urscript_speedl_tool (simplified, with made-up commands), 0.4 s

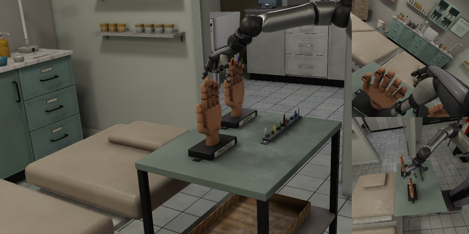R 101 368 1481, -21 96 -21, -77 -3 63, 59, tips 13 -10 103, 13 87 104, 5 36 65, -8 34 55. Base. Camera 1468, -3 31 95, 100 8 0

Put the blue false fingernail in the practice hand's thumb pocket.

speedl(in_tool([-0.009, -0.006, -0.024, -0.01, -0.02, 0.02]), a=5)
rq_move(137)
set_thumb([0.000, 0.041, 0.001])
set_index([-0.001, -0.038, 0.003])
set_middle([0.000, 0.000, 0.000])
set_ring([0.000, 0.000, 0.000])
set_base([0.000, 0.000, 0.000])
